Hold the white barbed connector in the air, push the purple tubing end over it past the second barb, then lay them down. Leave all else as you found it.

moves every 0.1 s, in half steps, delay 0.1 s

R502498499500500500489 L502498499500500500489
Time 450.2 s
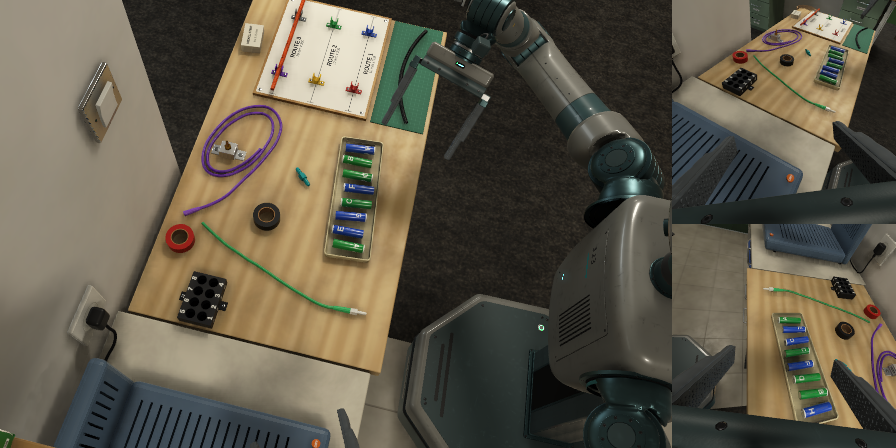C564 R556738408458567439411485544128e630754486 L503733272488563577592477533128e563748185

R482500495501504498500 L507500510497496497500
R449504490504508493485 L514504525492490494485
R416508483504514486500 L521510542485484490500
R394508479506516484489 L525512555481478487489
R382508477506518484500 L529512562481476487500
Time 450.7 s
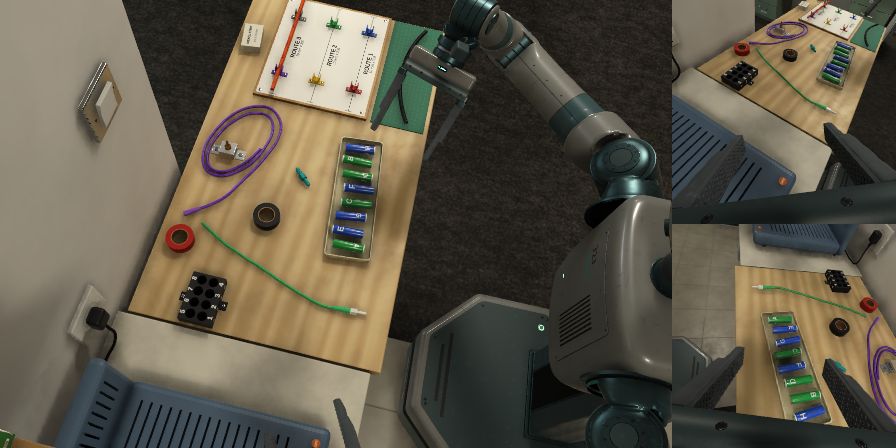C564 R543740405460572443414490549094e614752482 L506735279485569571587475543094e559745187

R381506477508520485488 L533512567481474487488
R380508475509520487500 L533512569480474487500
R378506476507520488489 L534514571480474489489
R378508476507520488500 L534516571480474489500
R379510478507520488489 L536518573482472489489
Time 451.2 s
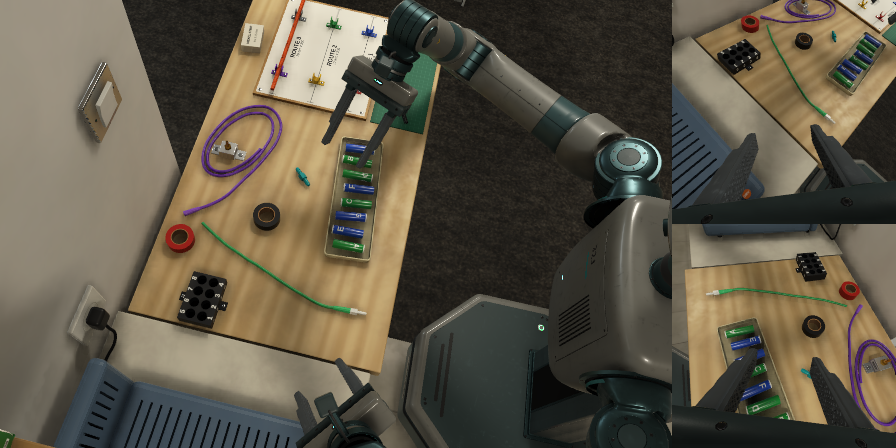C564 R515742399462580453421498561071e588747469 L513738295480581555573475564071e546740198

R379512478507520489500 L536520573483472491500
R379514478507520489488 L536524571483472491488e442462578
R379516478507522489500 L534526571483472492500e450442571
R380518475508522491492 L533530569483470492492e455434572
R381524477508522491500 L532534566484470494500e458436575
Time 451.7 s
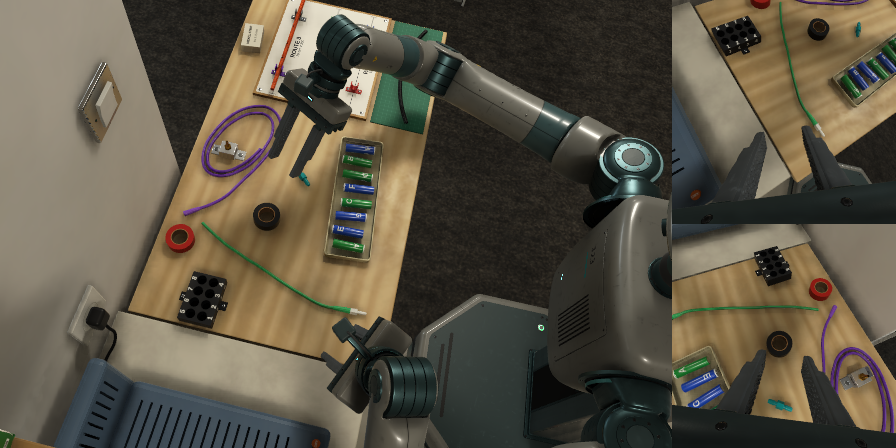C564 R487745393464586463431502572040e569740452 L520744312475589537554481582040e533729215

R382528477508522491500 L531540564482470495500e461434580
R383536479510524491500 L528544558482470495500e466434583
R387544477510526491500 L527550555484470496500e471444586
R390552481510526491500 L526556551485470498500e475450585
R396562481510528491500 L524562545485470498500e478462588
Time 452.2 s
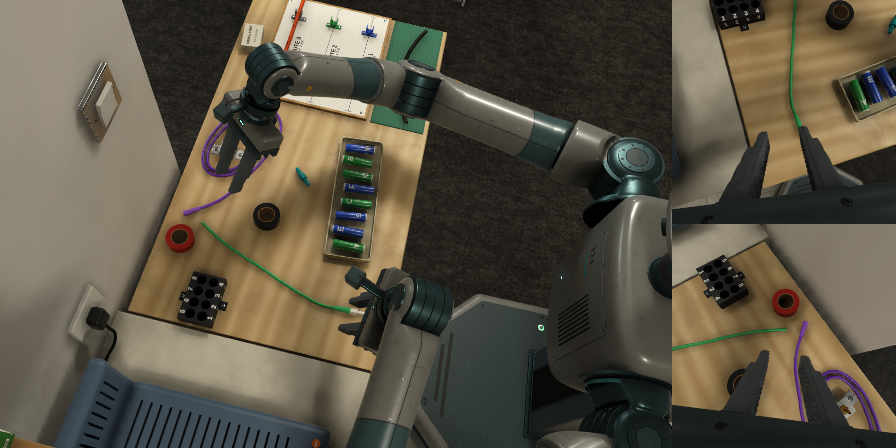C564 R460754388467591475445503583040e554731430 L525756325471594518532492594040e525715235

R414566484510526493500 L520560538485472500500e482466580
R436562488509522495500 L514554527487476500500e487480569
R461544495508516498500 L511536516492484500500e492492542
R482522497
R496506499 L505502503
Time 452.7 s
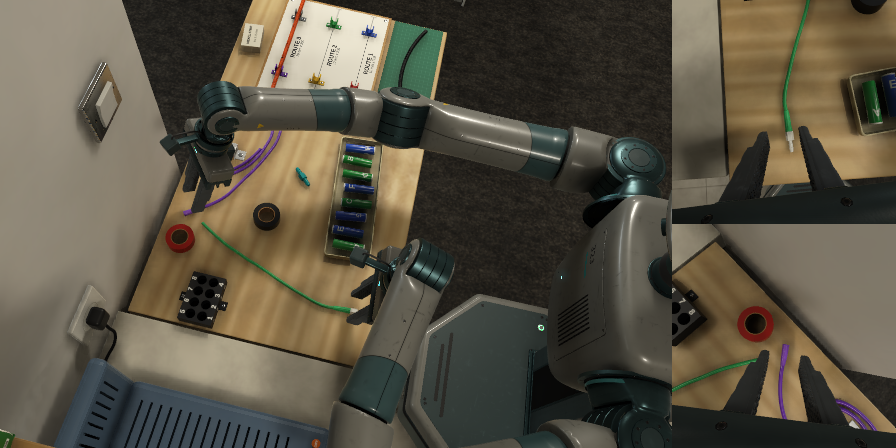C564 R446766385470594485457501591040e548726413 L528766331470595505516500599040e522710248

hold
hold
hold
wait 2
R506496500
hold
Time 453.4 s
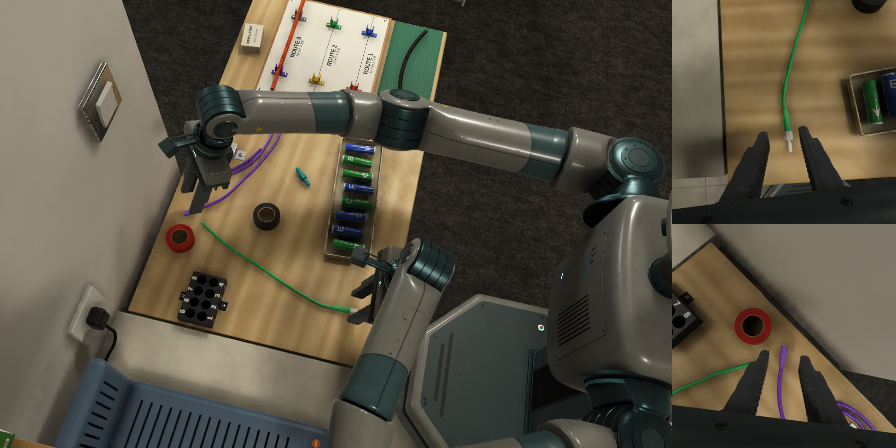C564 R446767385469594486458500591040e547727412 L528767331470595505516500599040e522710248

hold
hold
R501510498500500500490 L501508504500500500490
R499522496 L498520507
R497534497 L496532507500502500500
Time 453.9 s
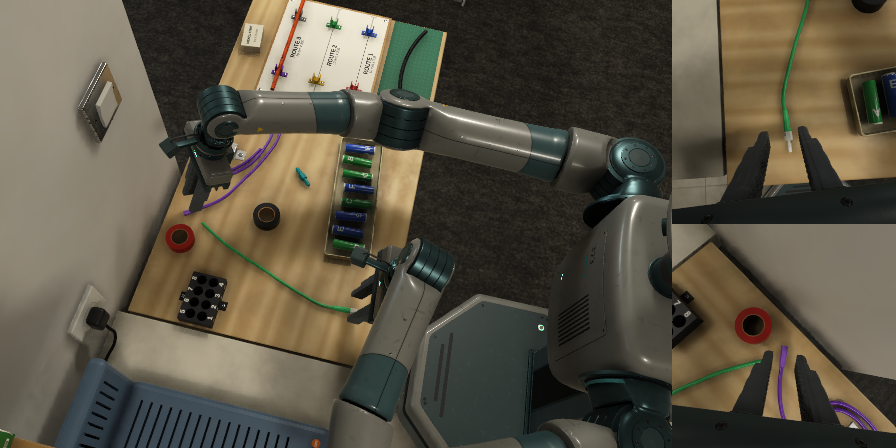C564 R446768385469594486458500591030e547728412 L528768332470595505516500599030e522711249

R498538499 L496538507
R499534498 L497534505
R502526499 L499528504
R502514499 L501516502
hold
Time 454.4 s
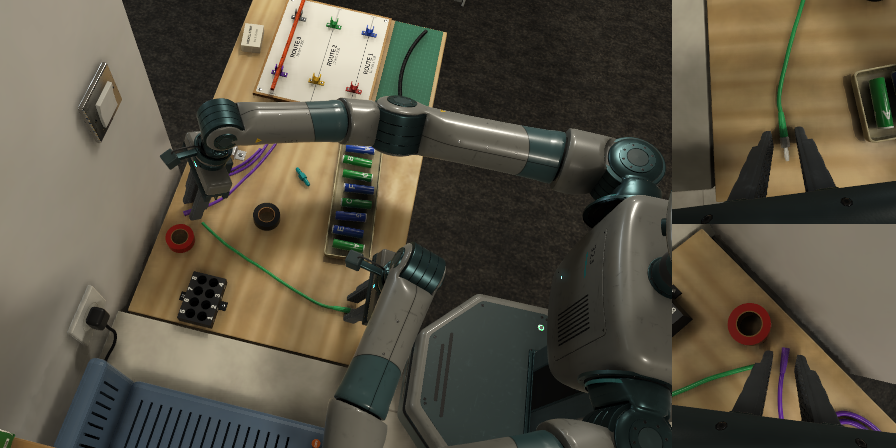C564 R445776385469594486458500591030e547731411 L527776333470595505517500599030e521716250

hold
R504498501
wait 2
R504500499 L502500499
R504502499 L502504499
R504504501500502500500 L502506499
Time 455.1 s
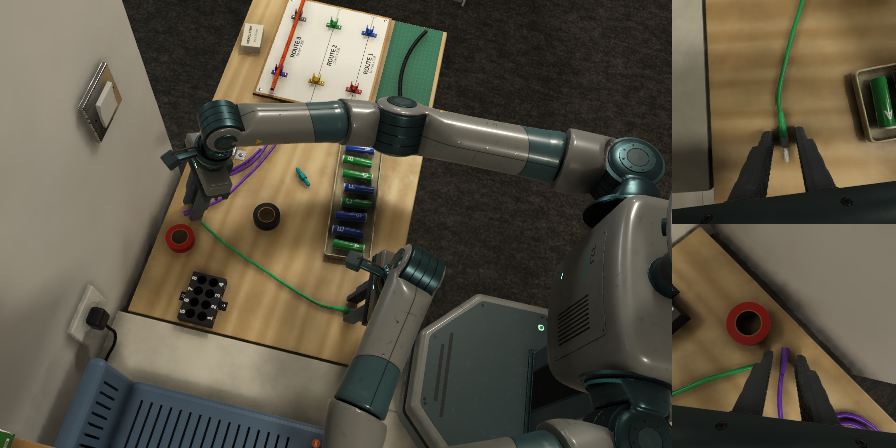C564 R445776385469594486458500591030e548732412 L527776333470595505517500599030e521717249

R502506501 L502506501
R502506501 L502506501
R504506499 L502506501
R504508499 L502508499
R504498501 L502498499
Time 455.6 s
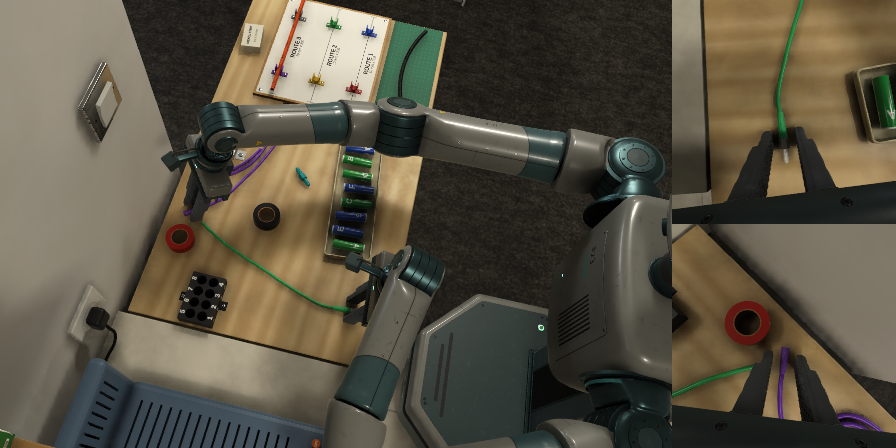C564 R445777385469594486459500591029e548733412 L527777333470595505517500599030e521717250

hold
hold
hold
hold
hold
R504498499500500500470 L502498501500500500470
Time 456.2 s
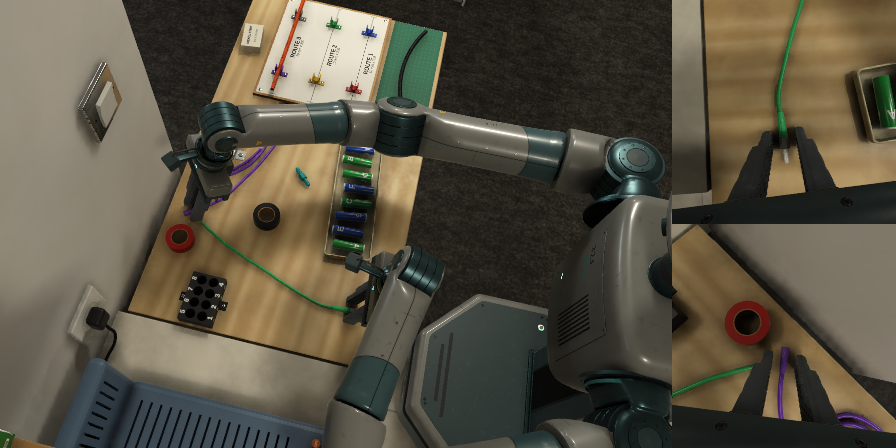C564 R445777385469594486459500591030e548732412 L527777333470595505517500599030e521717249

hold
hold
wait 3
E500493
E500470
E500440
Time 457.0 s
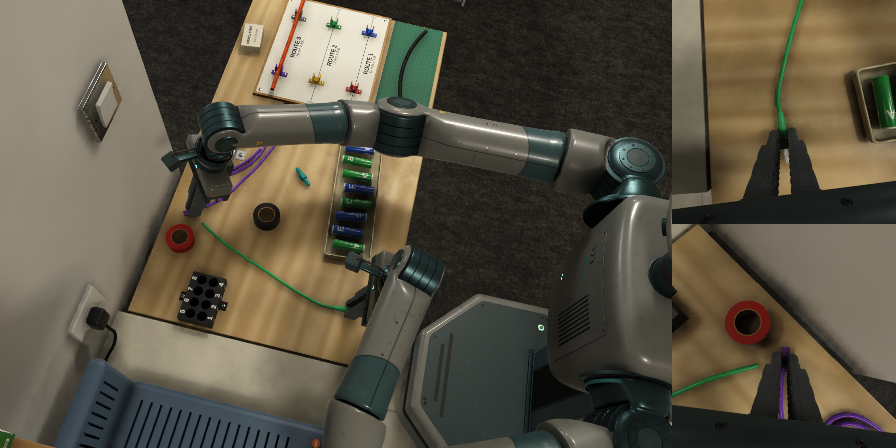C564 R445777385469594486459500591009e548732412 L527777333470595505517500599011e521717250

E500415
E500408
E500424
hold
hold
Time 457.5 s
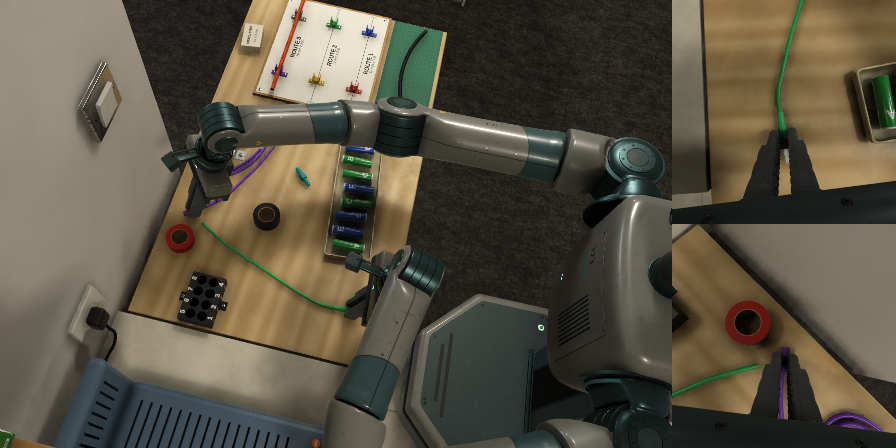C564 R445777385469594486459500591009e548732412 L527777333470595505517500599011e521717250

hold
hold
hold
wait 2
R508468500499500502500
R516436499499498502500
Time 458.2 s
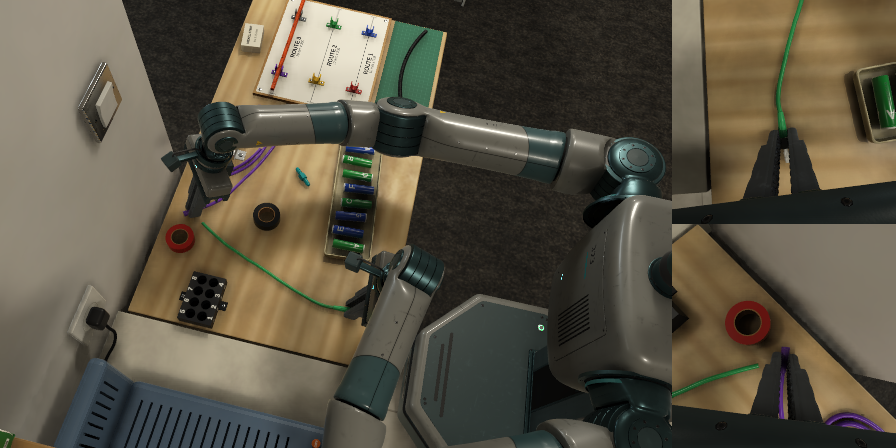C564 R445777385469594486459500591009e548732412 L527777333470595505517500599011e521717250

R525406499497498505500
R532394497
R536390495497498503500
R538388495499496502500
R540392494499496502500
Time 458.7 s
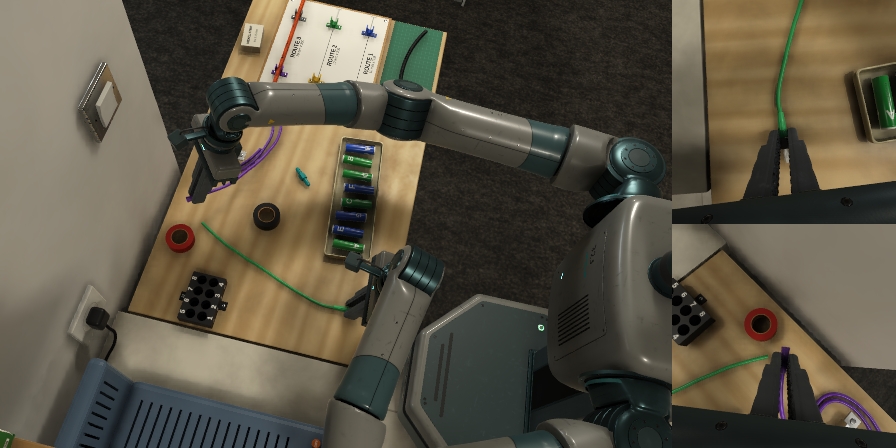C564 R451755384466593484458500591009e550724419 L527777333470595505517500599011e521717250

R538394495499498504500
R534408496497498503500
R528428496497498503500
R518456499e499486496
hold
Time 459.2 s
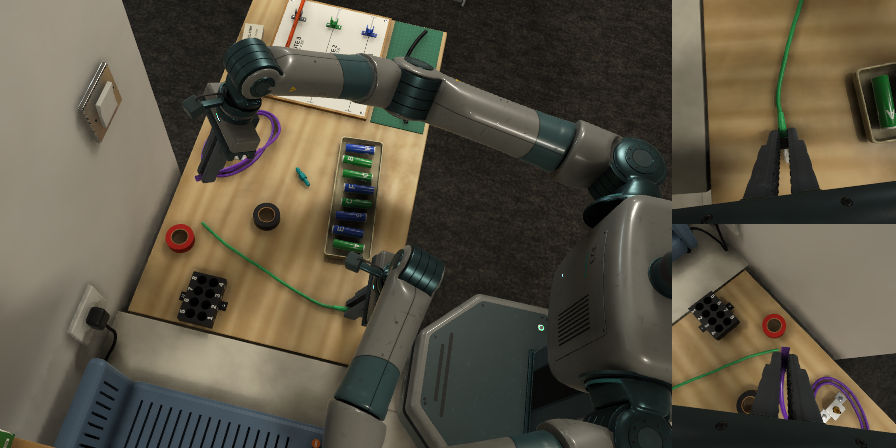C564 R458735383463591482456500590009e551715423 L527777333470595505517500599011e521717250

hold
hold
hold
R504464513497498509500 L502486499509500502500
R506430527493494519500 L502472499518498503500
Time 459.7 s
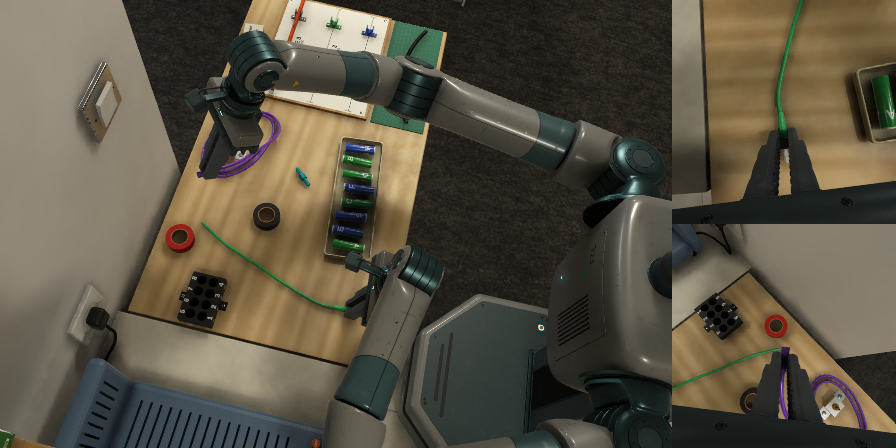C564 R459734383464591482456500590009e551716423 L527777333470595505517500599011e521717249

R508396541487492527500 L502462499526496503500
R509380543483492528500 L502462501530496502500
R507372546482492530500 L500466500531496499500
R507370544482490530500 L498470501533496499500
R508368539483490532500 L498474501533496499500
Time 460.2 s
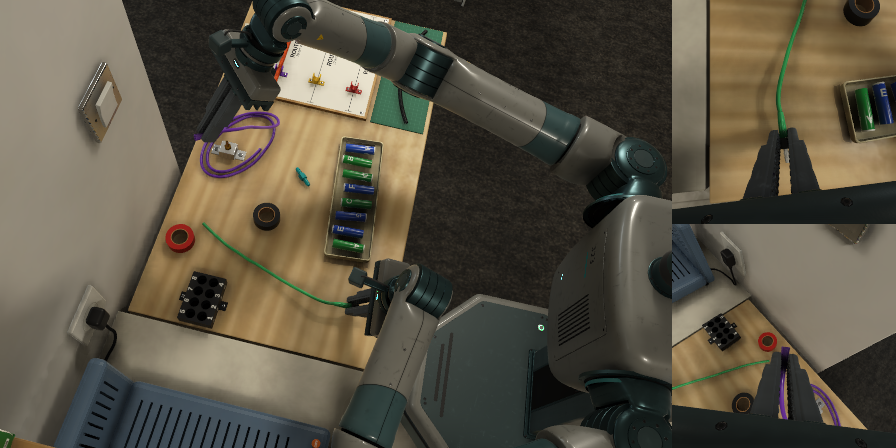C564 R459709393447579470451500587009e558710435 L527769333469592524514479597011e525720235

R508366533483490532500 L498476501533498499500
R509364522481492533500e513472515 L498480501533498499500
R509362508481492533500e507472504 L500482500533498499500
R508364483480490531500 L500484500532496497500
R508370458481490529500 L500486500532498497500
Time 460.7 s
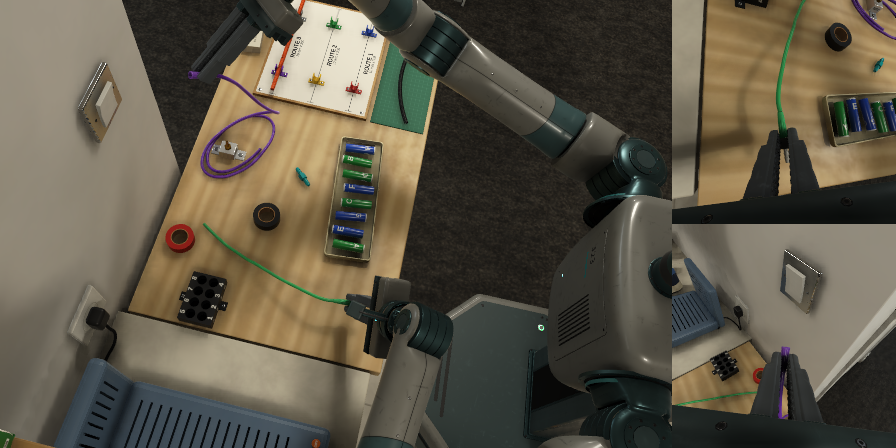C564 R461679398433559455444500583009e561702439 L526765333469583546512455589011e531727220

R509392426484492524500 L500488500532498497500e536536439
R510416399489494518500 L502490499532498495500
R512442380493496512500 L502490499532498495500
R514462373 L502492499532500495500
R520480371499498502500 L502492501532500495500
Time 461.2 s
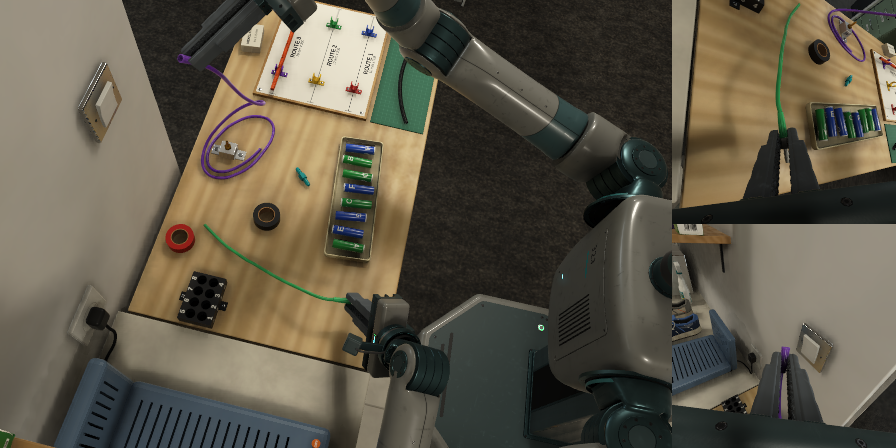C564 R463658378428544446440500580009e558697430 L526763333470570565508434575011e539736207

R527494375500500500500e476500447 L504490501534500494500
R535506385501502498500e477506451 L506492500533500492500
R539514401503502495500 L508492500531502493500
R539518422503502495500 L507492502527502494500
R536516445503502495500 L507494502522502496500
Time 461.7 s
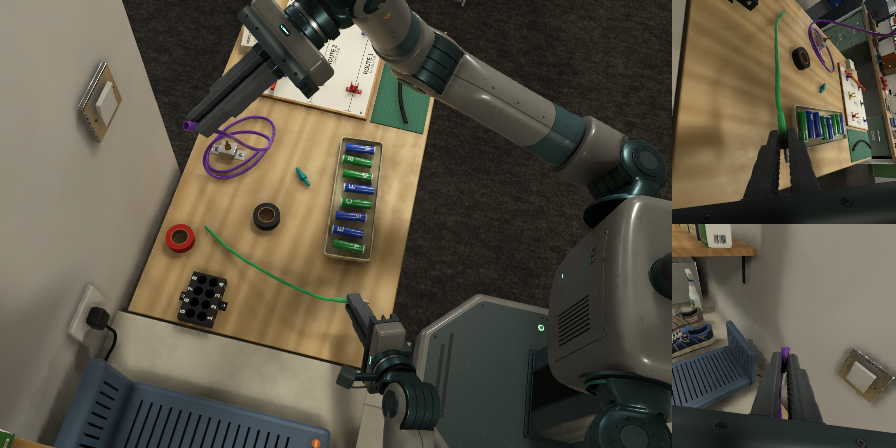C564 R469659352428545447441499581009e554697421 L527761333474553581505417556011e550744196

R524510470
hold
hold
hold
hold
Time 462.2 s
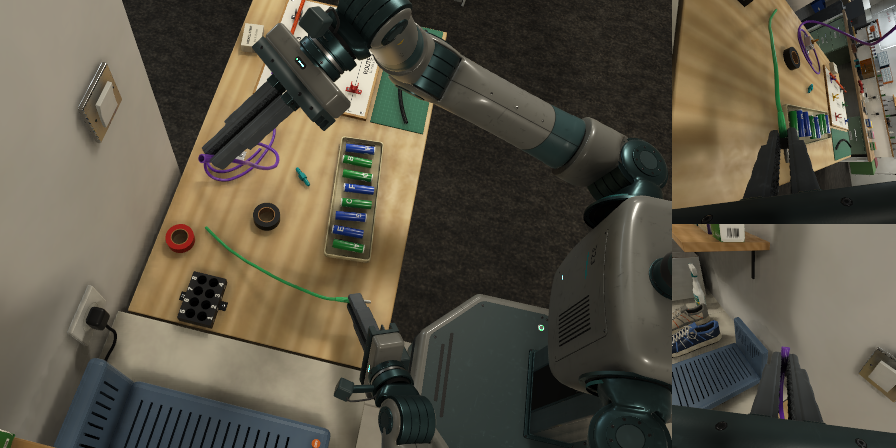C564 R473661346428547448441500581009e554697419 L527761333475547585504413550011e552746194

R504498501500502500500
hold
L503498503
R503498503
hold
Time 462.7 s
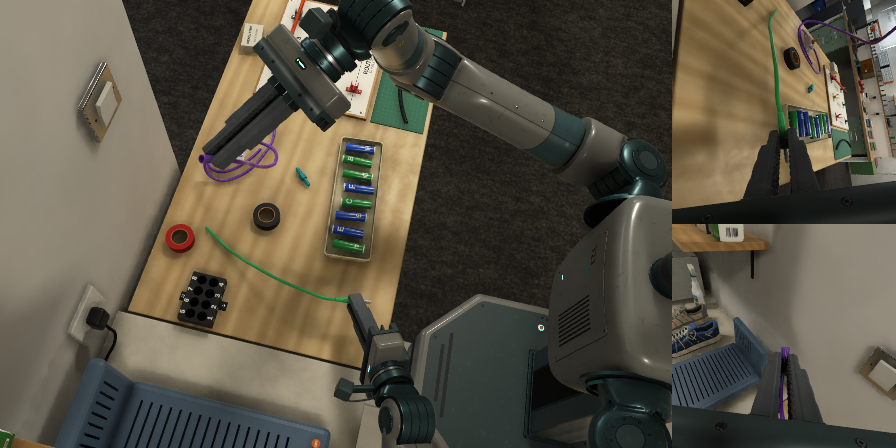C564 R473661346428547449442500582009e554697419 L527761333475548584504413550011e552746194

hold
hold
hold
hold
R510530491502502493500
R514564477504506486500
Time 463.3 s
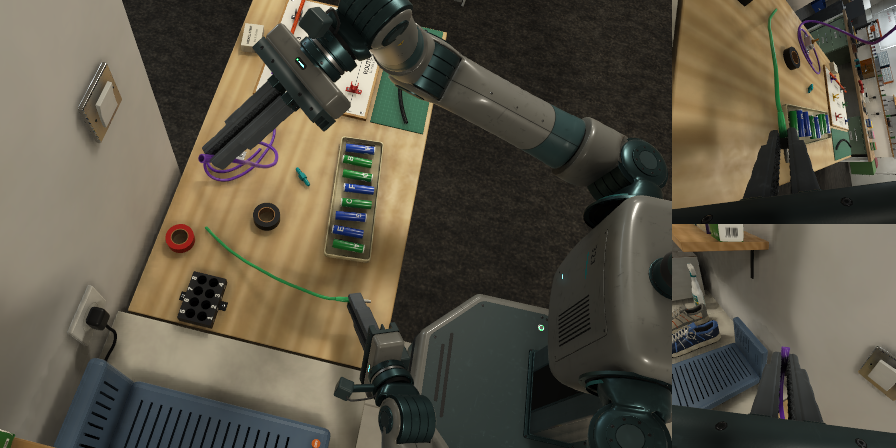C564 R473661346428547449442500582009e553697419 L527761333475548584504413550011e552746194

R521596465506510479500 L502498501
R526610461506512477500
R532614459505512474500
R538616459504514472500
R545612462504516472500e483546472
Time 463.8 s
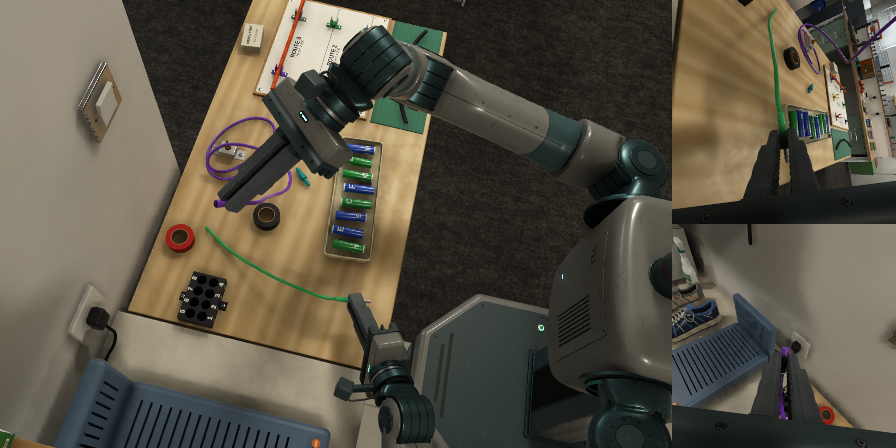C564 R478684338433560457450505586009e551706417 L527761333475548584504413550011e552746194

R554610463502516472500e483548472
R566604468500518473500e488544481
R579596472498520473500e499514504
R594584480496522474500e510488526
R605570489497522476500e515472537
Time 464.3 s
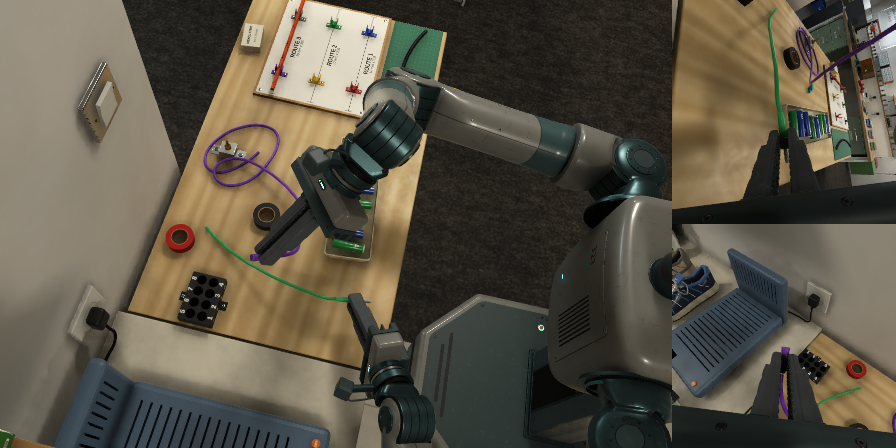C564 R491708330441574467465514593009e549712416 L527761333475548584504413550011e552746194

R616556497495522476500e518466539
R621544501494522479500e522454539
R625536507492522481500e522454533
R626532508493522483500e525448534
R625532513494520485500e520460525
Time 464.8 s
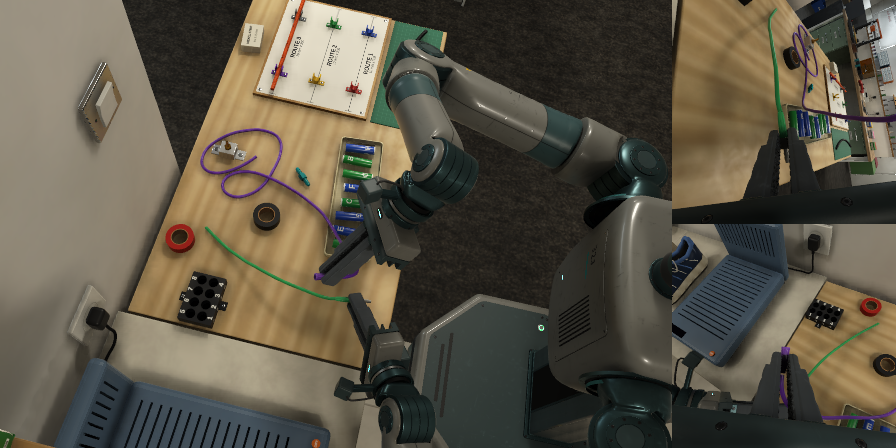C564 R518721329447581473485522596009e554702424 L527761334475547585504413550011e552746194

R623534513494520485500e522454525
R617548515494520485500e521462521
R606562514495518485500e512480513
R577586513499514482500
R542604506501508481500
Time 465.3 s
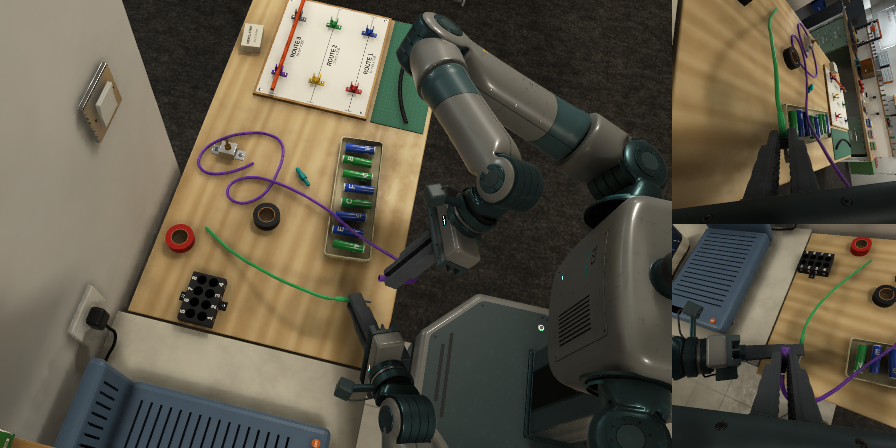C564 R543732333451584478503527596009e557696428 L527761333475547584504413550011e552746194

R506616500503502480500
R485616498504496484500
R477600499504496486500
R479576498503496491500
R487542500
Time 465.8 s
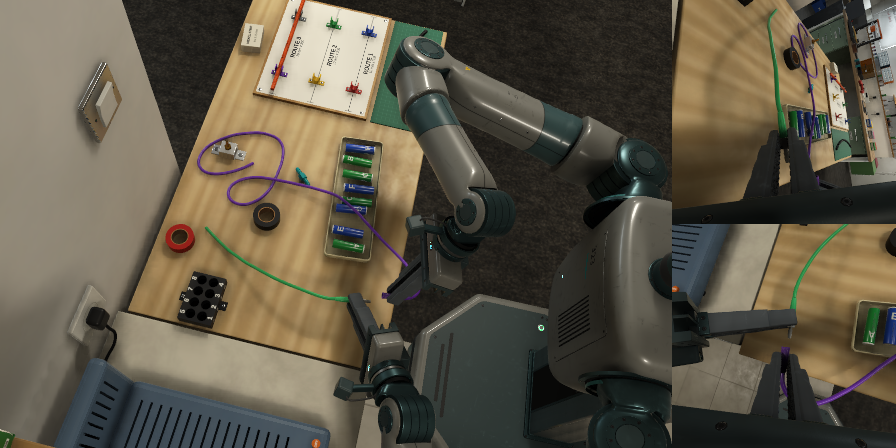C564 R543755333463591480507524597009e554711427 L527761334475548584504413550011e551746194

R496516499502498499500
hold
hold
hold
hold
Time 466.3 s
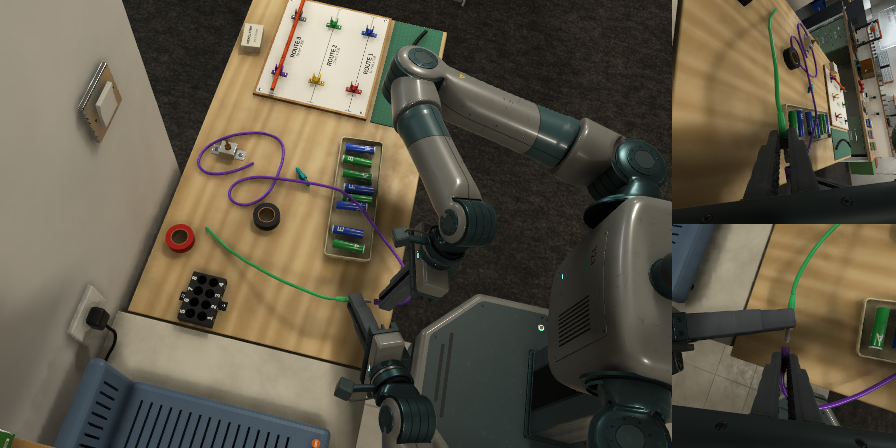C564 R541761332465592481506522597009e553715427 L527761333475548584504413550011e552746194

hold
R503498503
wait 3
R498498501
R494500500
R492500500
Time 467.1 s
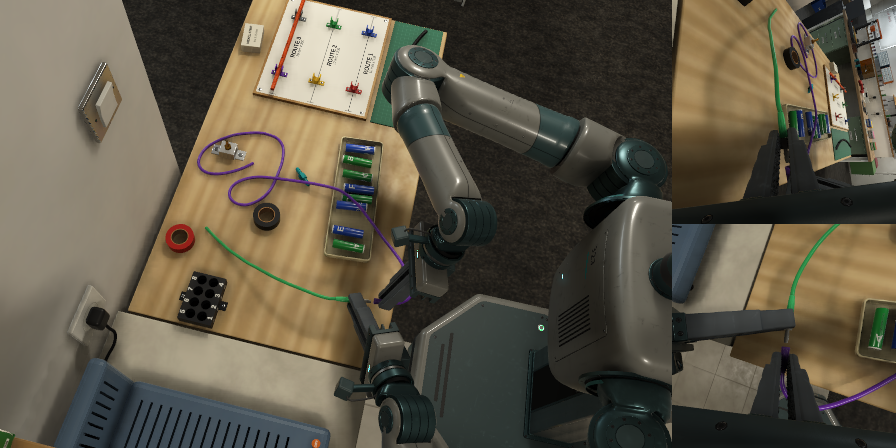C564 R541761332465592481506522597009e553716427 L527761333475548584504413550011e552746194

R492500500
R488498503
R484498503
R482498503
R478498504
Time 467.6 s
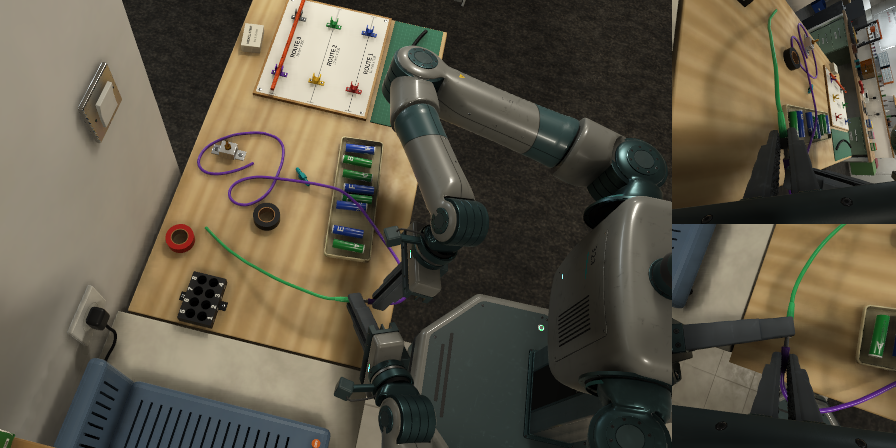C564 R538761332465592481506522597009e553716428 L527761333475548584504413550011e551746194

R475498506
R474498504
R475498506
R475498506
R475498506499502504500
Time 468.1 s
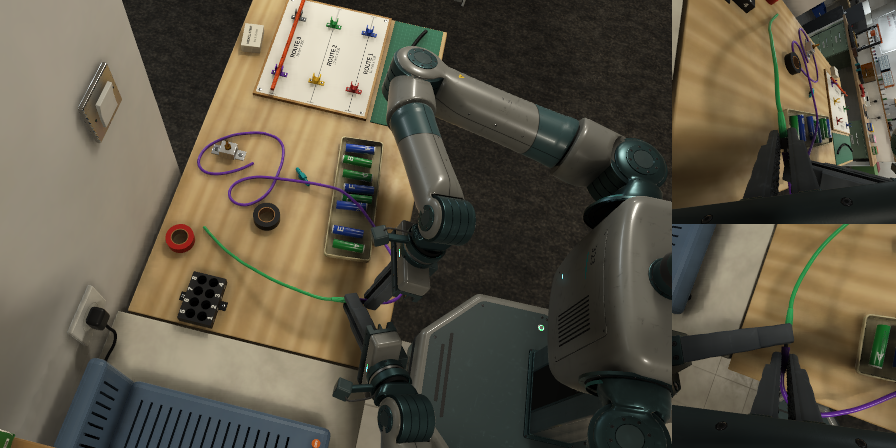C564 R534761333467592480505522597009e553717428 L525761333473547584504413550011e551747195

R475498506
R478498504
R483498505
R495498504
R507498504e502490501
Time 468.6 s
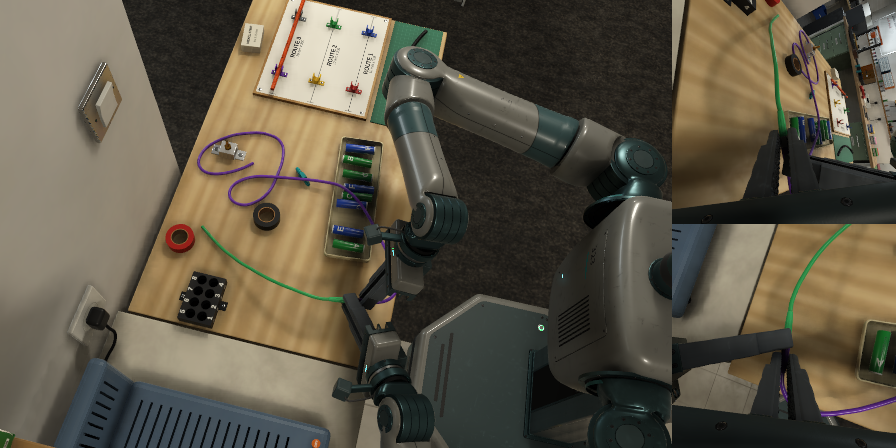C564 R532761333467592480505523597009e554718429 L525761333472547584503414550011e551747195

R517498501e500492500 Le502492493
R521498500
R517498501
R513500500
hold
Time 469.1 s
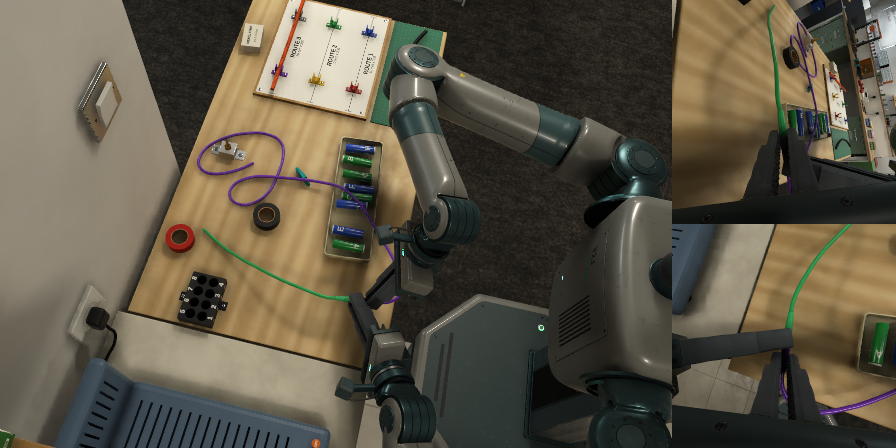C564 R535761333464591481506523597009e554716429 L528761334476547585504413550011e552746194

hold
R506498500
hold
L502498501500500500500
hold
hold
hold
L502498501
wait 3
R502498501 L501498502500500500523
R501498502
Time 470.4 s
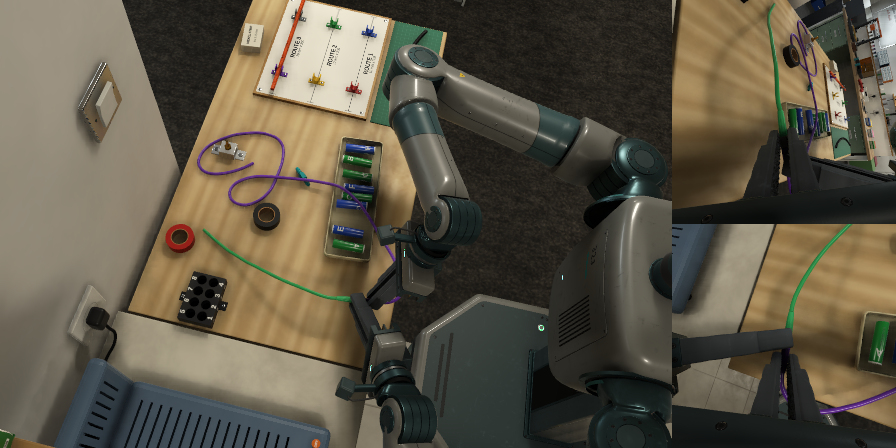C564 R536761333465592481506523597009e553716428 L528761334476547585504413550023e552746194

R498498501
R498498501
hold
R501498502
L503496497
L504484478501498502500
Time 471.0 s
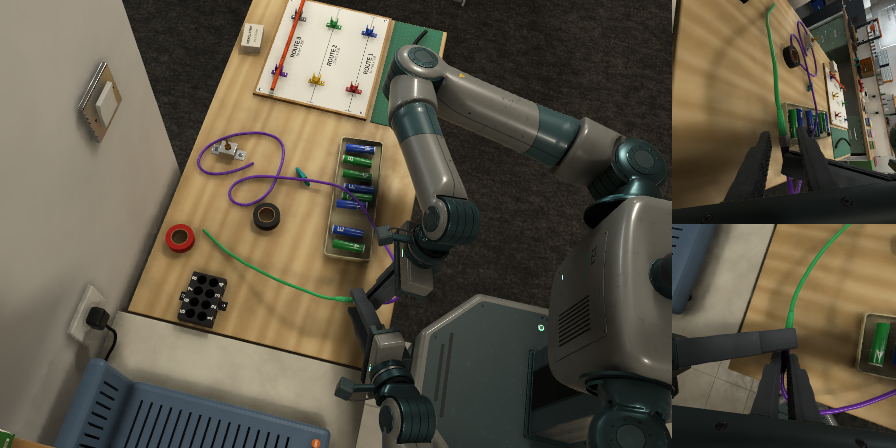C564 R535761333465592481506523597009e554716428 L528761334476547585504413550034e552746194

L503470453501498502520
R504506501506498500500 L504460430
R504514501513496500500 L503452418
R505528503519496501500 L499450413
R506538505521496500500 L498452415
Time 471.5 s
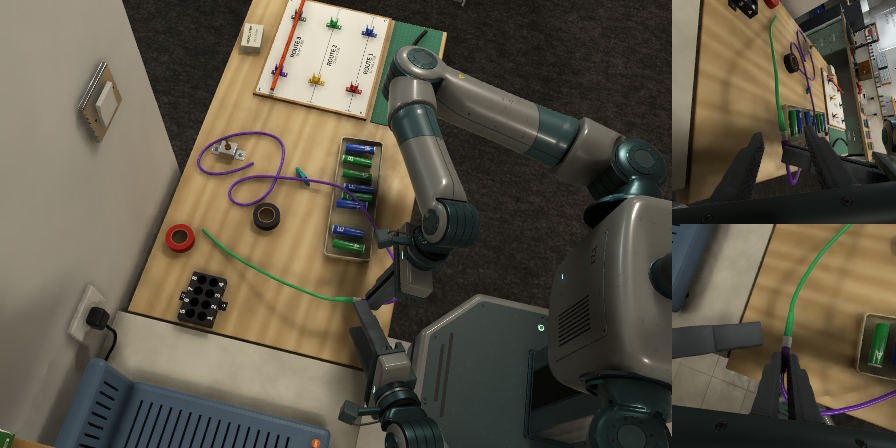C564 R535763333465592484504518598009e552716425 L528754320475547585504413550054e566736181

R506548505521494500500 L497458428
R506554505521494500500 L498466444
R505548503518496499500 L499478469
R503536503513498500500 L500490487
R502522501506498500500
